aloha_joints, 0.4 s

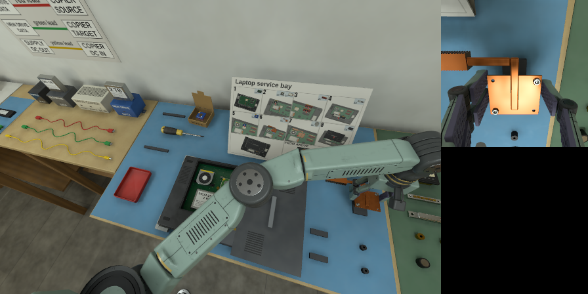R joints 28 103 92 46 79 97 106, 650 -530 925, 0 0 -100, 0 -100 0, 67. Torso joints 618. Base. Camera 342 -226 1562, 50 25 -83, 28 -95 -12
[0.489, 1.798, 1.606, 0.796, 1.382, 1.700, 1.845, 0.56, 0.618, 0.000, 0.000, 0.000]

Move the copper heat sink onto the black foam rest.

[0.460, 1.755, 1.620, 0.860, 1.399, 1.650, 1.816, 0.49, 0.618, 0.000, 0.000, 0.000]
